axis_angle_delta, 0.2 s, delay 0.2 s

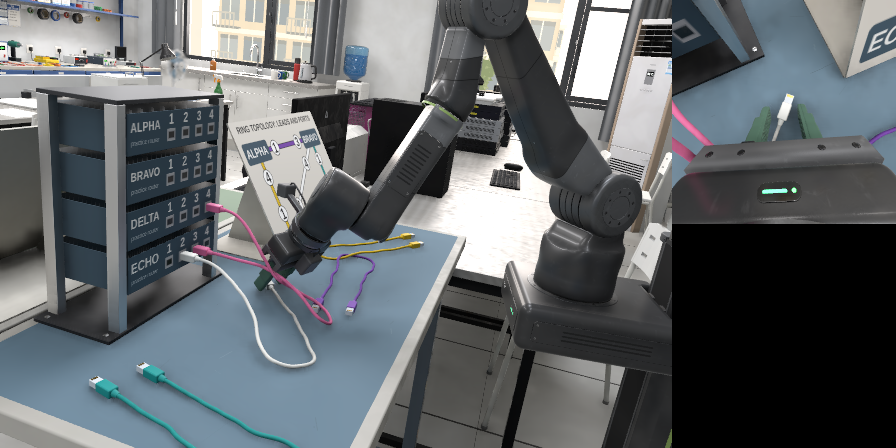R 615 182 18, 50 -27 -82, -47 -88 0, 38. Camera 374 1061 414, 15 -94 -29, -98 -18 11

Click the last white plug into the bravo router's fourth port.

position: 0.0 0.0 0.0; rotation: 0.57 0.82 0.10 0.1; gripper: 0.0
